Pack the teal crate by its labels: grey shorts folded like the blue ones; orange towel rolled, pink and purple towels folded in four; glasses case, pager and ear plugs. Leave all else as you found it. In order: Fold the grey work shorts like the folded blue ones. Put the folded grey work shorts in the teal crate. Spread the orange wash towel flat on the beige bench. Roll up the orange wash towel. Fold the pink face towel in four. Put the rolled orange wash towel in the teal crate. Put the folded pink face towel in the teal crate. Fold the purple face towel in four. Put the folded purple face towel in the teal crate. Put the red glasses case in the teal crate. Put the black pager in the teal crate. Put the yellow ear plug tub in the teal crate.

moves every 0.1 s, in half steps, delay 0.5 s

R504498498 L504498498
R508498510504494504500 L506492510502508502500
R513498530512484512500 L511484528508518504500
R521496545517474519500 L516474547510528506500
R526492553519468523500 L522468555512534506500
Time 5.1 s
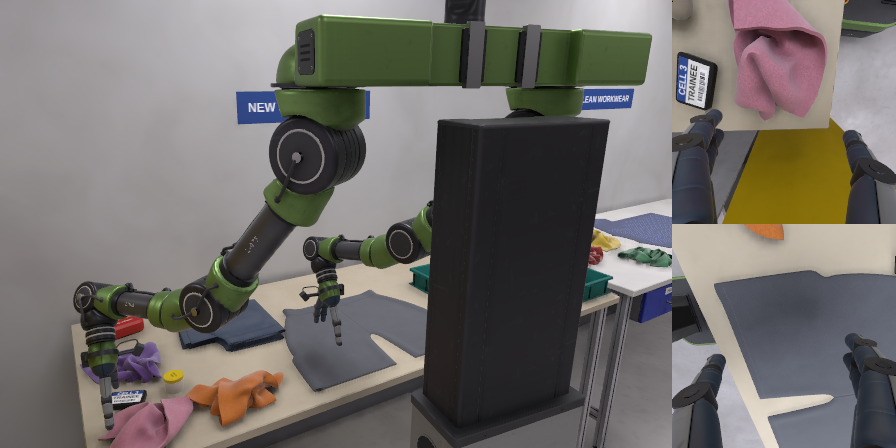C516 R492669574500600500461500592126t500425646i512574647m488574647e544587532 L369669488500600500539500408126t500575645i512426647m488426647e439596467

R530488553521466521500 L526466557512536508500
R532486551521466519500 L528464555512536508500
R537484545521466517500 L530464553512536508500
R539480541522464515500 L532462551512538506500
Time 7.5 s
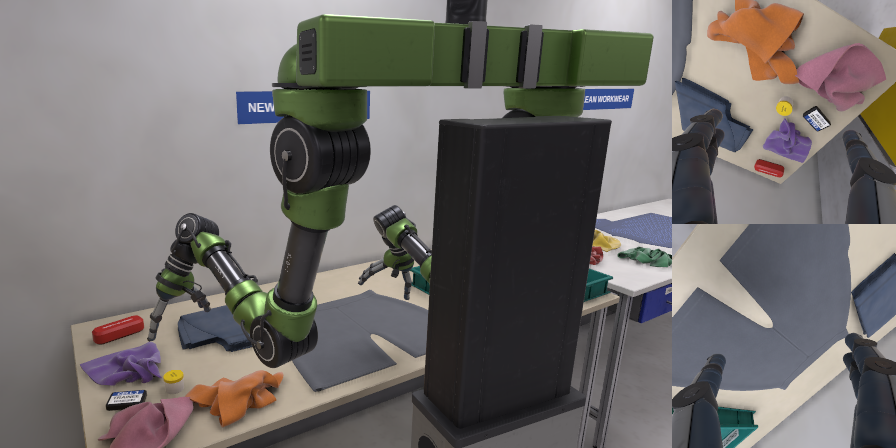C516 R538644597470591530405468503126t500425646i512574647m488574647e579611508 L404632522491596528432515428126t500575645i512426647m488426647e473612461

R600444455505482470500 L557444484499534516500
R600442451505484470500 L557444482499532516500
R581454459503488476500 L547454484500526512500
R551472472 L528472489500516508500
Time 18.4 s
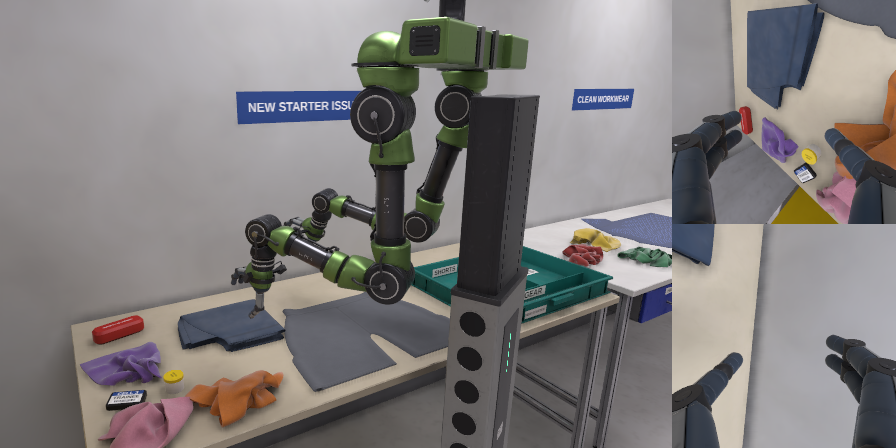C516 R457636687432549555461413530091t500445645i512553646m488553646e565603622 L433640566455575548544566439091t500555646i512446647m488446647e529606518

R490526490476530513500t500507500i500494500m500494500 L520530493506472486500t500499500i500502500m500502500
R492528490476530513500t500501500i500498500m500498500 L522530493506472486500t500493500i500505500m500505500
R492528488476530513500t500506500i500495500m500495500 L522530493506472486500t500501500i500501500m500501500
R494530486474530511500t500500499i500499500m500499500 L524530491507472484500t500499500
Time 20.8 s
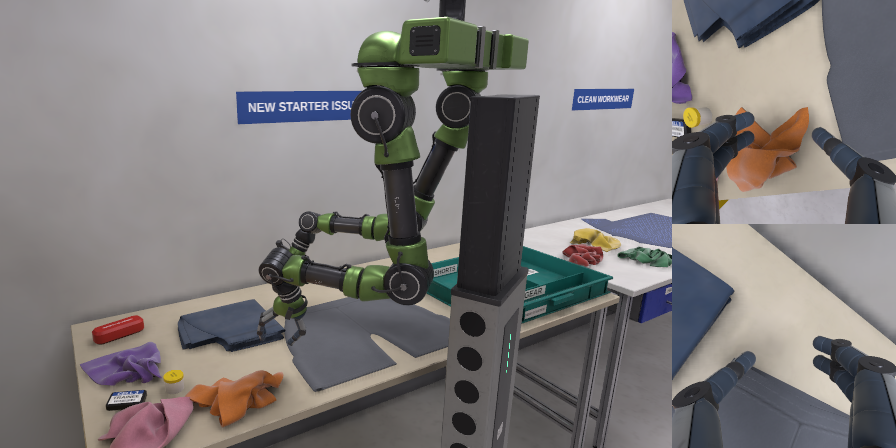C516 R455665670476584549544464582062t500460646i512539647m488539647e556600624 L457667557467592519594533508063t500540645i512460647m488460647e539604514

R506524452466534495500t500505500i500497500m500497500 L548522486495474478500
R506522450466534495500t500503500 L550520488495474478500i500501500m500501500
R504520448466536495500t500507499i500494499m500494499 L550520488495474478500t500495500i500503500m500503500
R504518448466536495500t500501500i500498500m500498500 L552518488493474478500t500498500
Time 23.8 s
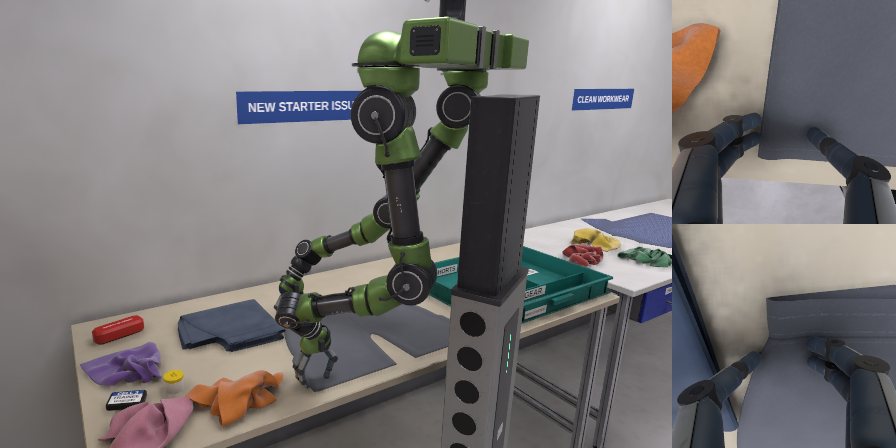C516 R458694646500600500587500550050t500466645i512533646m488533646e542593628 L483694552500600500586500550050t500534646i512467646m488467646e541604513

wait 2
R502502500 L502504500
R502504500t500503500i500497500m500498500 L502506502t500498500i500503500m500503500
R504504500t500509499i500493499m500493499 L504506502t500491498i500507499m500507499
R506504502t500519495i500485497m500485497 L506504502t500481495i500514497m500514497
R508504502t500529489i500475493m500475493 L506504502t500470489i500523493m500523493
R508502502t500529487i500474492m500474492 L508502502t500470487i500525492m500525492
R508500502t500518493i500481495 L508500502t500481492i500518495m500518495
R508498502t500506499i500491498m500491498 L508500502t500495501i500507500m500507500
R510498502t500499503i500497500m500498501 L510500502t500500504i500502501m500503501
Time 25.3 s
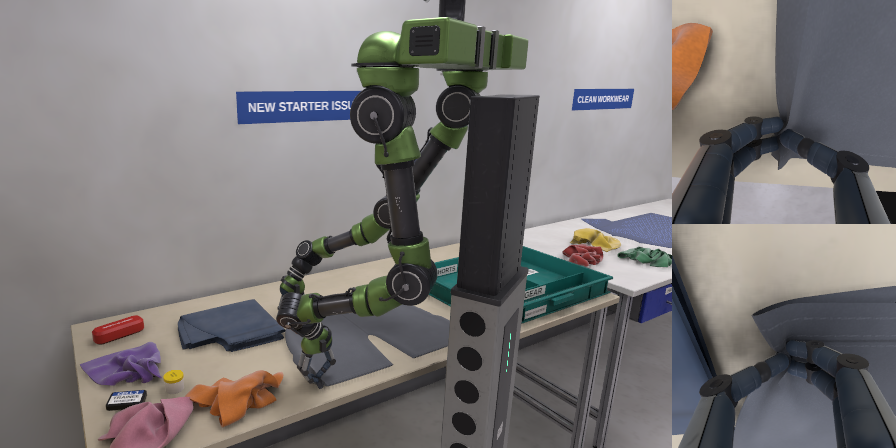C516 R459695647500600500587500550000t500496636i512510642m488509641e543594628 L484695553500600500586500550000t500505636i512491641m488490641e541604513

R510502502t500509497i500494498m500493498 L508502504t500502502i500500501m500500501
R510502502t500520491i500486495m500485495 L508500504t500495499i500505499m500505499
R510502502t500528484i500479490m500478490 L508502504t500486493i500512495m500512495
R508500502i500481491m500481491 L508502502t500479487i500519491m500519491
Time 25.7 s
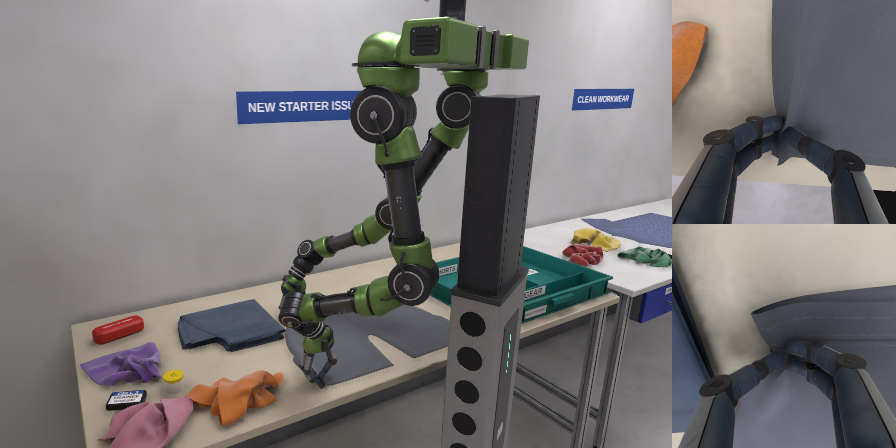C516 R460695647500600500587500550008t500488642i512513644m488513644e544594628 L485695553500600500586500550001t500507641i512490644m488489644e542603512

R508500502t500520488i500482491m500481491 L508502502t500478487i500519491m500519491
R508500504i500482492 L508500502t500478486i500520490m500520490
R508500504 L508500504t500477486
R508500502 L508500502
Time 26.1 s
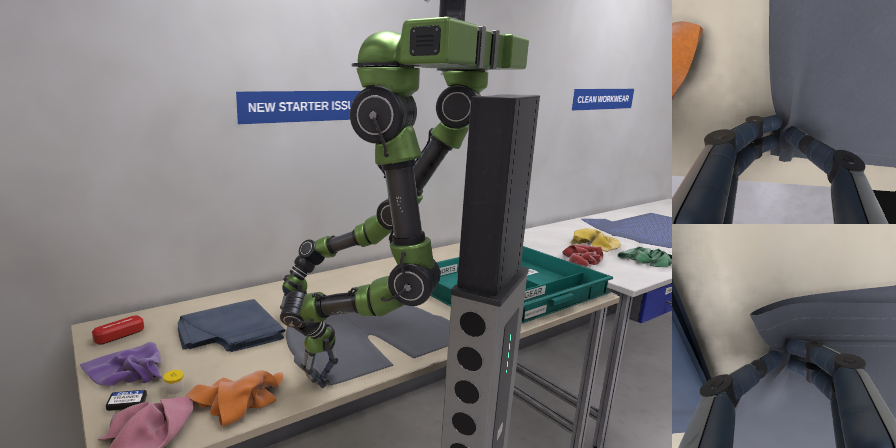C516 R461695648500600500587500550001t500492641i512510644m488509644e545595628 L486695554500600500586500550002t500508642i512490645m488490645e542603512

Ri500482491 Li500520490
Rt500521488
hold
hold
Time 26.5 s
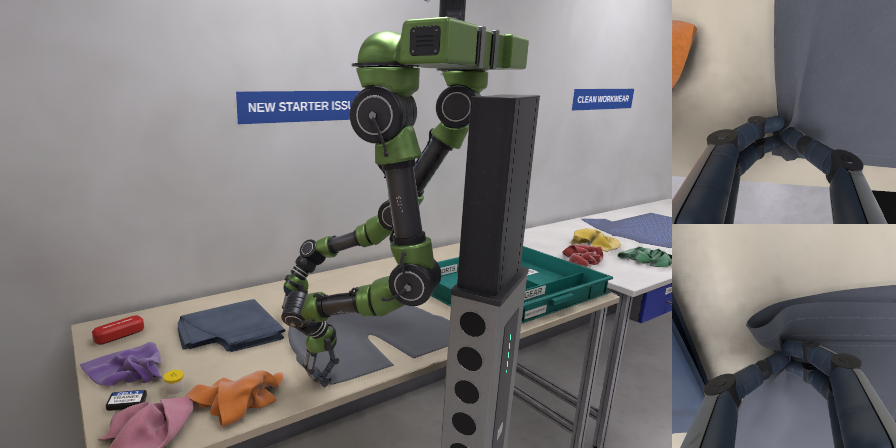C516 R462695649500600500586500550000t500495640i512507643m488507644e546595628 L487695554500600500586500550000t500506641i512492644m488492644e542603511

R504492500m500481490 L504490502
R504486502t500521487 L508480502
R504480502i500481490 L510470504
R504476502 L512466504
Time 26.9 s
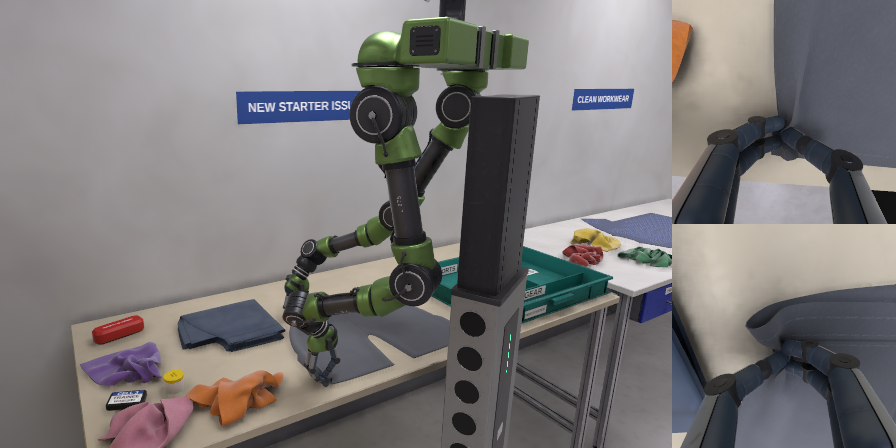C516 R463695649500600500586500550000t500495640i512507644m488507644e547595628 L488695554500600500586500550000t500506641i512492644m488492644e543603511

R506474502 L512466504
R506476502 L512464504
R508474504502500502500 L518458509502500500500
R508472504506500502500 L526450513504500502500
R512472504508500504500 L533446517
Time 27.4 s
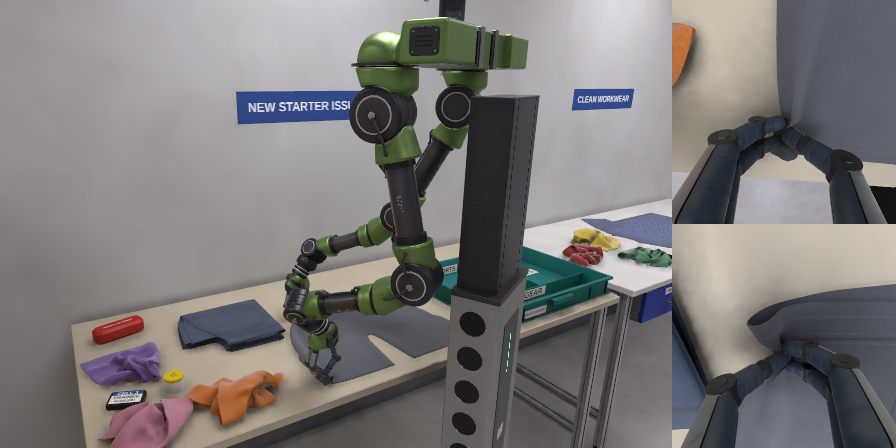C516 R463693649500600500586500550000t500495640i512507644m488507644e549597627 L489692555500600500586500550000t500506641i512492644m488492644e544603509

R514470504508500504500 L537442519506500502500
R514470504508500504500 L537442519506500504500
R514470506508500504500 L537442519506500504500
R514472504508500504500 L537442519506500502500
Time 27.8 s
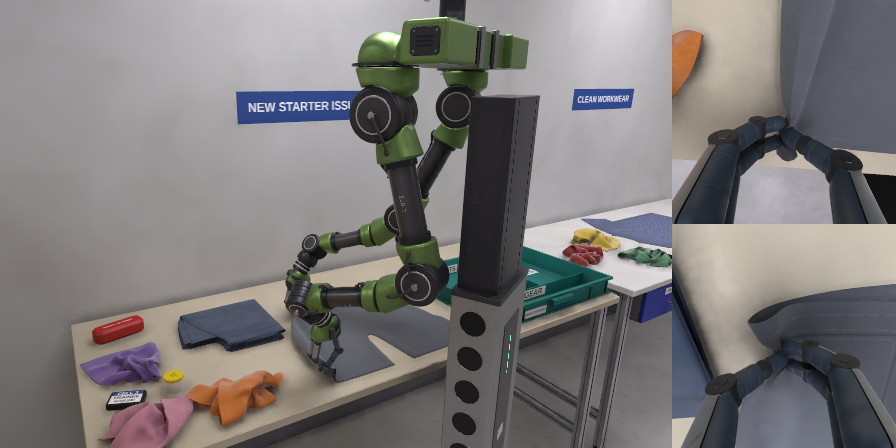C516 R464690650500600500587500550000t500495640i512507644m488507644e551598626 L490687556500600500586500550000t500506641i512492644m488492644e546602508

R514470506508500504500 L537442521506500502500
R516472507508500504500 L541444523
R518472509508500504500 L547448526504500502500
R520474509506500504500 L551452526504500502500
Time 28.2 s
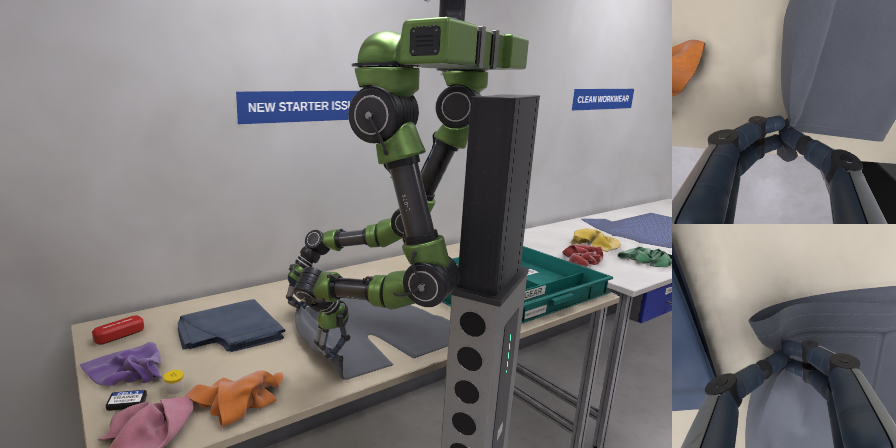C516 R466684651497600505586500550000t500495640i512507644m488507644e558601623 L496677559498600503586500550000t500506641i512492644m488492644e551599500

R520474509506500504500 L551454526m500520490
R520474509 L551452528504500500500
R520474511506500502500 L553452528504500500500
R520474511506500504500 L553452528504500500500
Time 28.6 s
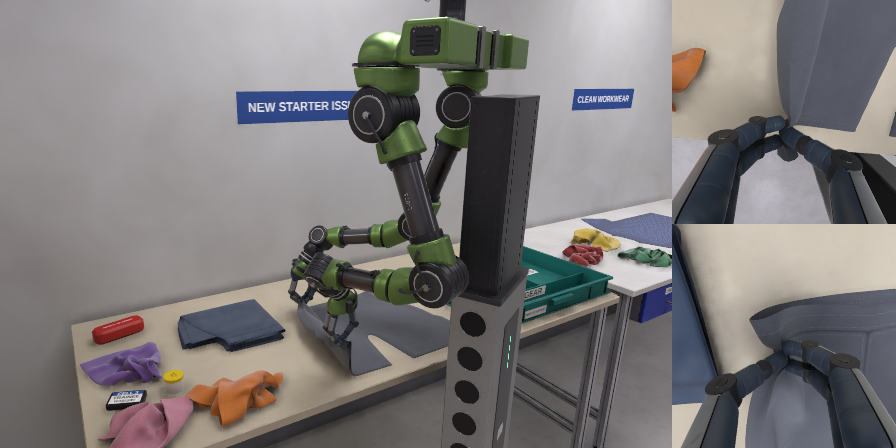C516 R468680652495599509586500550000t500495640i512507644m488507644e563602621 L502668563496600506586500550000t500506641i512492644m488492644e552597493

R520476509 L551456528504500500500
R516480507504500502500 L537468519
hold
L510492502
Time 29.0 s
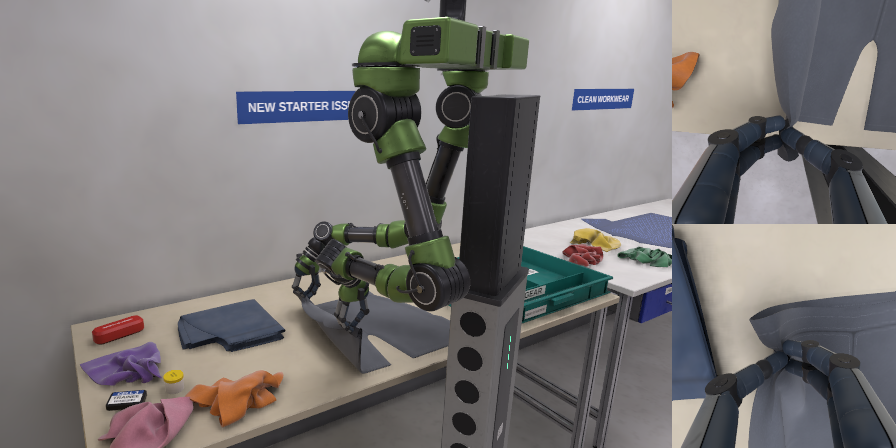C516 R471676653493599512586500550000t500495640i512507644m488507644e567603620 L510660567495600507586501550000t500506641i512492644m488492644e548595485

hold
hold
hold
hold
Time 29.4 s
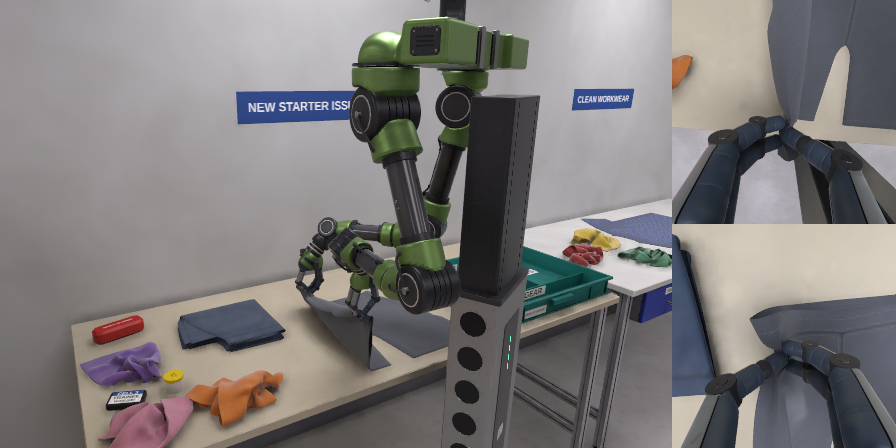C516 R473672655492599515586500550000t500495640i512507644m488507644e570604619 L517654572495600508586500550000t500506641i512492644m488492644e542594480

hold
hold
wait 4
B498496500
B494486500
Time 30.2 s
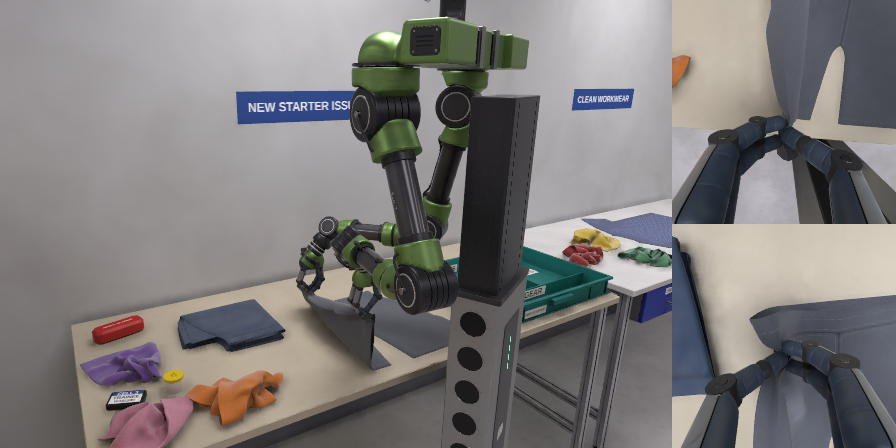C516 R474672655492599515586500550000t500495640i512507644m488507644e570604619 L517653572495599509586500550000t500505641i512492644m488492644e542594480

B488474500
L512498504500500502500 B483463500
R512498506 B479455500
B476448500
B475445500
B475445500
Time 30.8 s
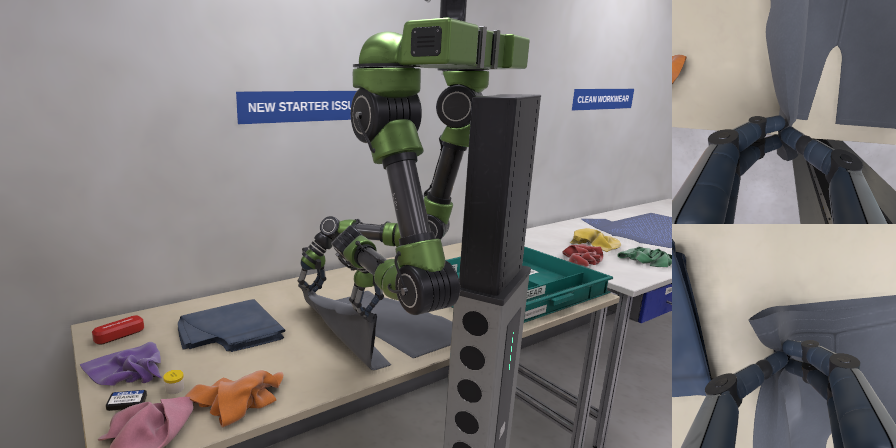C516 R478672657492599515586499550000t500495640i512507644m488507644e576604622 L522654574496599509586499550000t500505641i512492644m488492644e547594483

B476448500
B478453500
B482461500
B487471500
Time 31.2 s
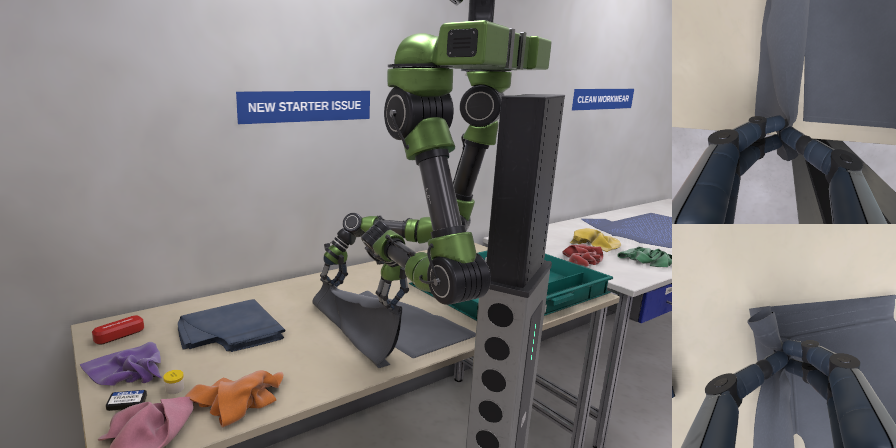C516 R501672671492599515586500550000t500495640i512507644m488507644e597604634 L545653587495599509587500550000t500505641i512492644m488492644e568594495

B492483500
hold
hold
hold
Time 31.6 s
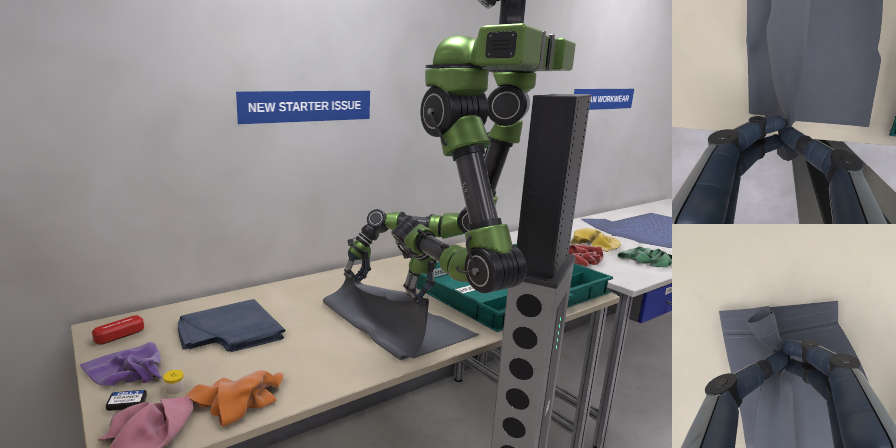C516 R521672683491599515586500550000t500495640i512507644m488507644e617604646 L565653599495599509586500550000t500505641i512492644m488492644e588594507

hold
hold
hold
hold
